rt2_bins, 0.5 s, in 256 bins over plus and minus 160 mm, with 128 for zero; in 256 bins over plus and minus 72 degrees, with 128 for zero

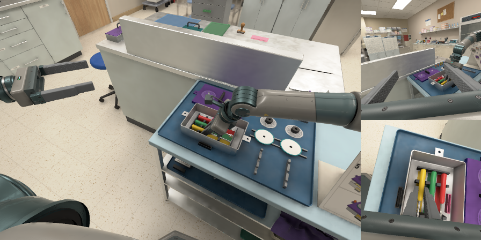R 568 63 37, 19 36 -91, 98 -17 14, 15. L 448 437 306, 72 -69 -7, -69 -72 4, 128. Base. Camera 128 28 599, 62 21 -76, 32 -95 0

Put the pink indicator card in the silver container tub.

0 128 128 128 128 128 128 196 128 128 128 128 128 128 0 128 128 128
